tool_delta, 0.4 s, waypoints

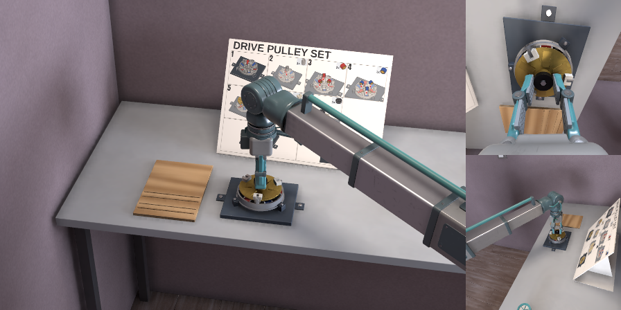R 62 1108 1466, 0 100 0, -5 0 -100, 31. Base. Camera 1185, 0 58 82, 100 0 0

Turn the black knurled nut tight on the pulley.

R500500500500500501511 B500500500
